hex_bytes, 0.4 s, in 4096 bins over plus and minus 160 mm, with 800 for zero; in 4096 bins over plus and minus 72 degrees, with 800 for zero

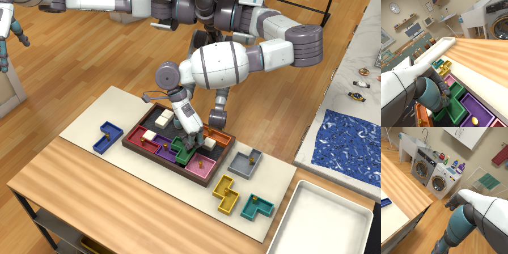R -587 776 981, 0 100 0, -27 0 -96, 119, tips 21 -14 152, 30 130 154, 6 130 155. L 8 989 775, 1 100 -1, -70 1 72, 3, tips 22 -45 153, 34 -67 155, 9 -71 155. Base. Camera 1092, 1 76 65, 100 -2 0

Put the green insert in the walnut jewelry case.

80080080080080080000080080080080080080080080080080B8078787F680A825FFF800800800800800800800800800800800800
